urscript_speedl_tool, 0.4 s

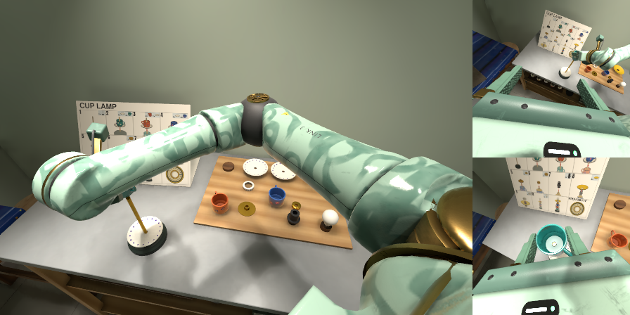R -268 343 336, -29 65 70, 92 -1 39, 55. L -416 128 -14, -7 53 84, 100 -1 9, 110. Base. Head -39 40. Camera 597, 0 64 77, 100 0 0

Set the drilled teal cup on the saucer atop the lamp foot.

speedl(in_tool([-0.015, -0.001, 0.012, 0.02, 0.00, -0.01]), a=5) # right
rq_move(150) # right
speedl(in_tool([0.000, 0.000, 0.000, 0.00, 0.00, 0.00]), a=5) # left
rq_move(0) # left
set_base([0.000, 0.000, 0.000])
set_head([0.00, 0.00])
